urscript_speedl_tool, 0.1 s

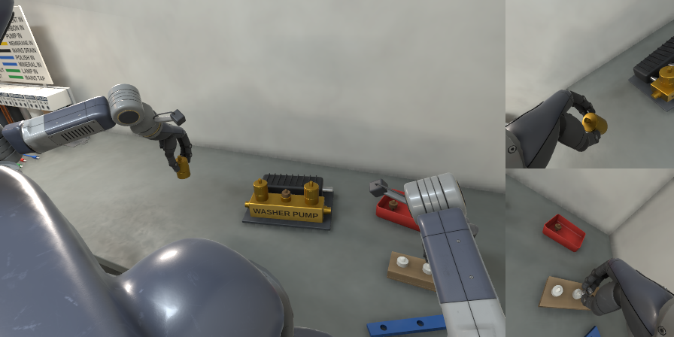R 307 517 473, 0 100 0, 74 0 67, 9, tips 15 34 124, 24 56 126, 6 58 125, -10 43 56, -22 42 51. L -242 416 765, 0 100 0, -31 0 -95, 31, tips 16 -24 124, 24 -70 125, 6 -70 125, -11 -43 56, -22 -42 51. Base. Camera 594, -6 51 86, 99 11 0

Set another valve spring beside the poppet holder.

speedl(in_tool([0.009, 0.000, -0.001, 0.00, 0.00, 0.00]), a=5) # right
rq_move(255) # right
set_thumb([0.000, 0.000, 0.000]) # right
set_index([0.000, 0.000, 0.000]) # right
set_middle([0.000, 0.000, 0.000]) # right
set_ring([0.000, 0.000, 0.000]) # right
set_little([0.000, 0.000, 0.000]) # right
speedl(in_tool([0.000, 0.000, 0.000, 0.00, 0.00, 0.00]), a=5) # left
rq_move(214) # left
set_thumb([0.000, 0.000, 0.000]) # left
set_index([0.000, 0.000, 0.000]) # left
set_middle([0.000, 0.000, 0.000]) # left
set_ring([0.000, 0.000, 0.000]) # left
set_little([0.000, 0.000, 0.000]) # left
set_base([0.000, 0.000, 0.00])
